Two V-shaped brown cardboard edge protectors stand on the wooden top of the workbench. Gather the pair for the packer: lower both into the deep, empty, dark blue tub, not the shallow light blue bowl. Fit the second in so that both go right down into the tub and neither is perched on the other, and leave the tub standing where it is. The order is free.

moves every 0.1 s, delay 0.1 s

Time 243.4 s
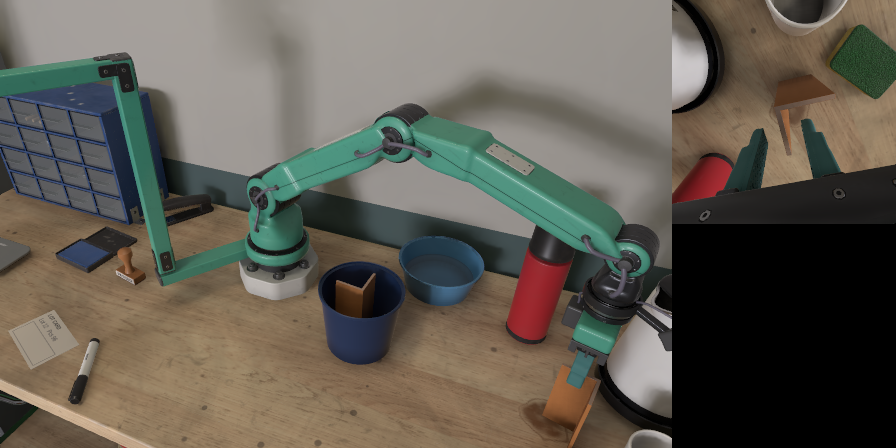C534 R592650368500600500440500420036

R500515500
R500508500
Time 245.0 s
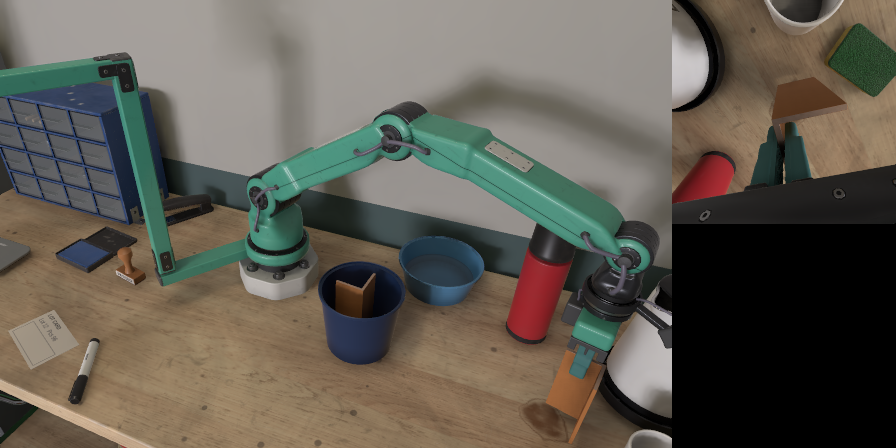C534 R592645368500600500439500421005

R469447517500516500500
R463456521500520500500
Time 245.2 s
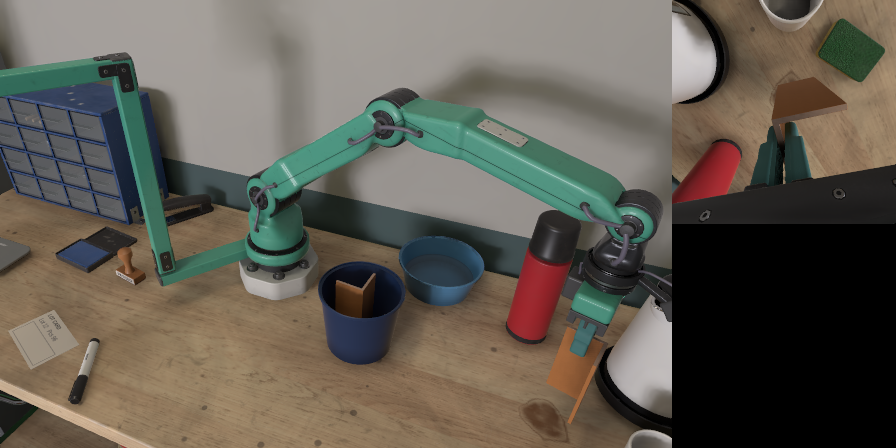C534 R589635370500600500434500425005

R459466524500522500500
R458474525500523500500
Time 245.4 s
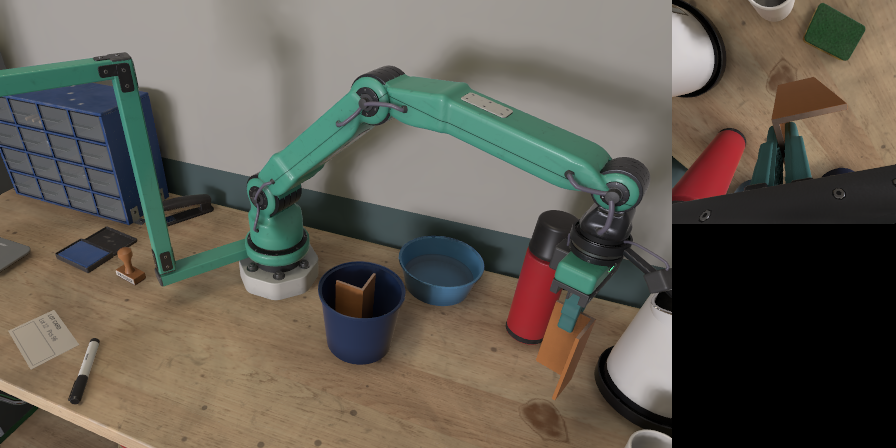C534 R583626373500600500426500433005

R457480525501523501500
R458485524501523501500
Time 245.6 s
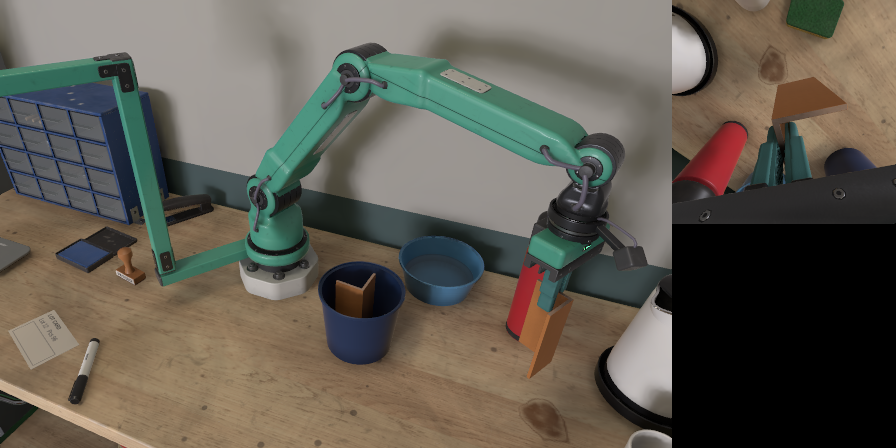C534 R575621378501600500418500443005

R458489524501523501500
R458492523500523500500
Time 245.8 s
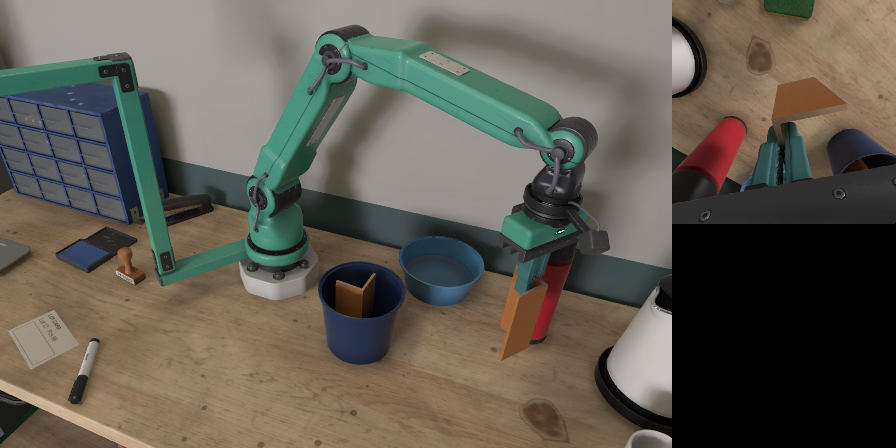C534 R568619382500600500411500455005

R459494523500523500500
R459496523500523500500
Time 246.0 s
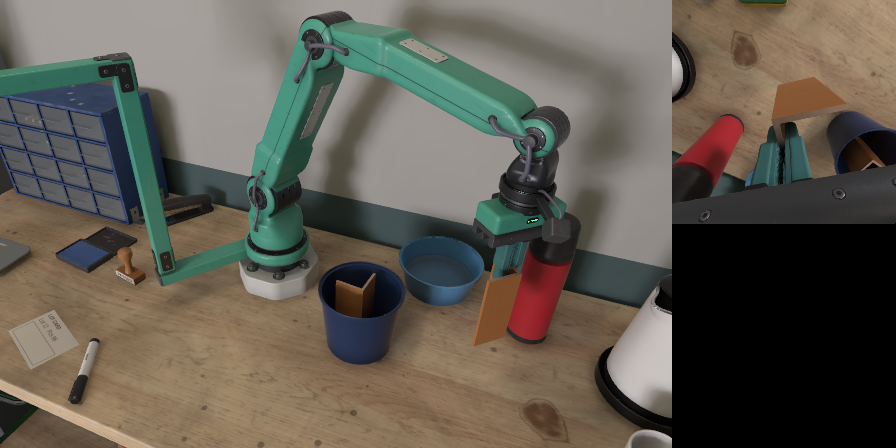C534 R561617386500600500405500468005

R460498524500523500500
R460499524500523500500
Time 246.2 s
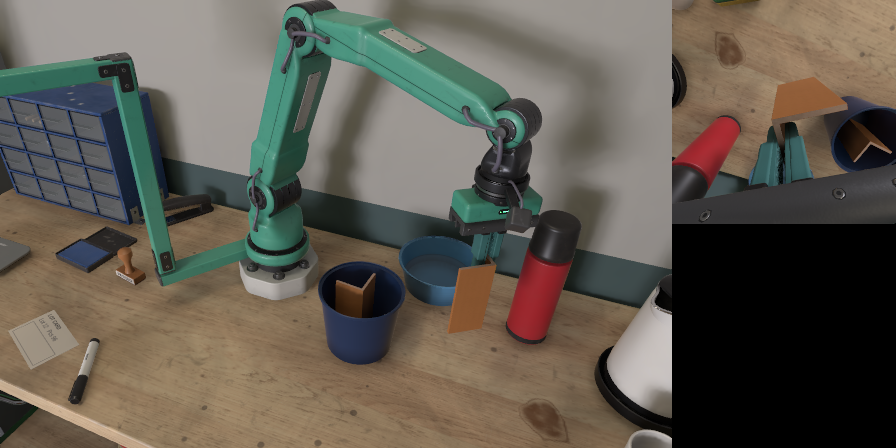C534 R554616390500600500402500482005

R460500523501523501500
R460500522501523501500
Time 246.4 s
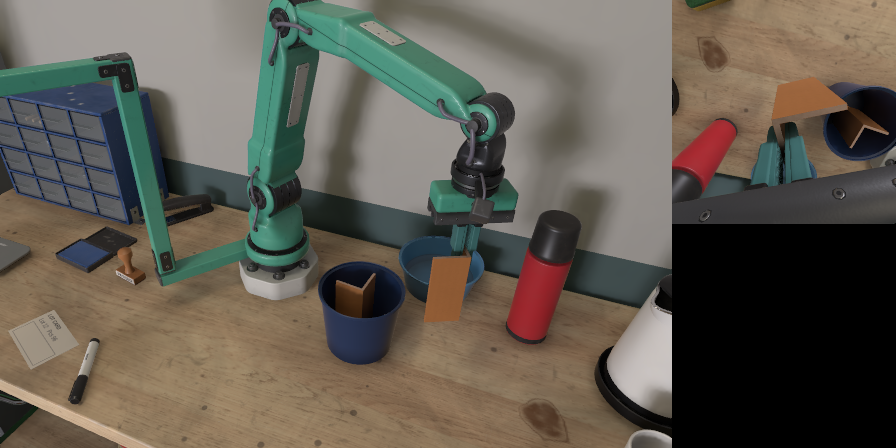C534 R547616394501600499400501496005

R461500522501523501500
R462500522500523500500
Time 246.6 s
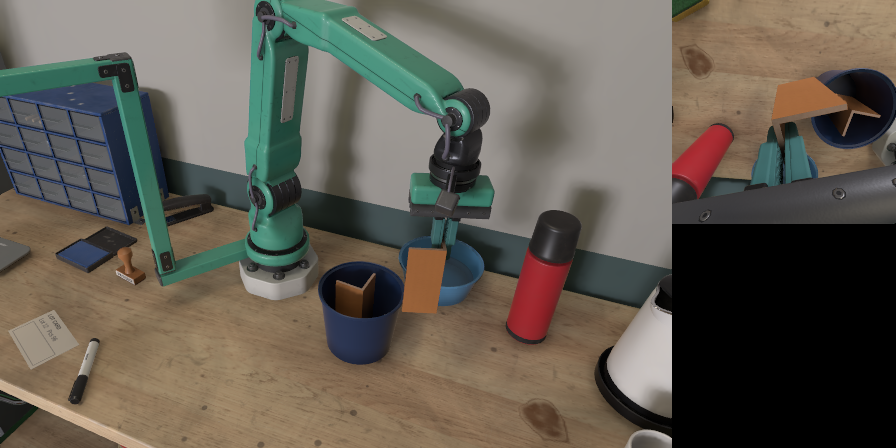C534 R540616398500600500400500510005

R463500522500522500500
R465500520500521500500
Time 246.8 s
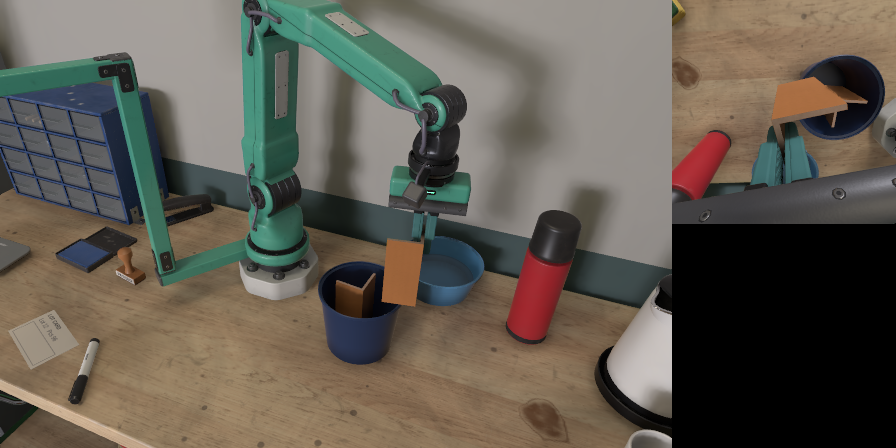C534 R533616402500600500403500524005

R472500516500517500500
R479501512500513500500
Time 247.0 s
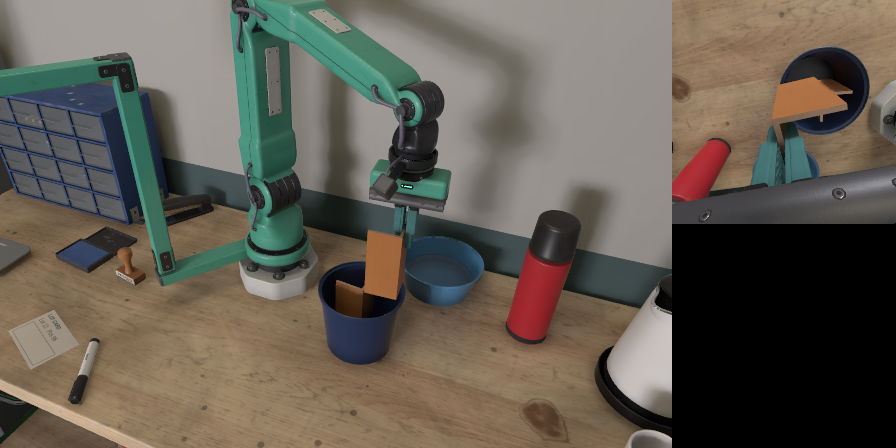C534 R527616405500600500407500536005

R488501507
hold
